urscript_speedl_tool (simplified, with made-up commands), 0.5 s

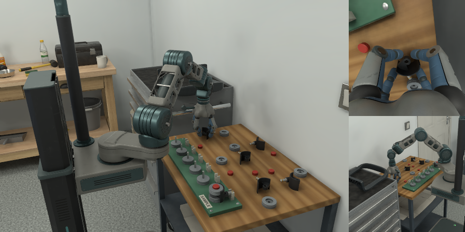R 124 681 1400, 0 100 0, 70 0 71, 51, tips 0 -24 158, 25 0 157, 0 45 158, -46 0 158. Base. Camera 714, -1 39 92, 100 3 0

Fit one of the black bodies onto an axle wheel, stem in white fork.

speedl(in_tool([0.000, 0.000, 0.000, 0.00, 0.00, 0.00]), a=5)
rq_move(223)
set_thumb([0.000, 0.027, -0.002])
set_index([-0.022, 0.000, 0.000])
set_middle([0.000, -0.029, -0.001])
set_ring([0.025, 0.000, -0.001])
set_base([0.000, 0.000, 0.000])
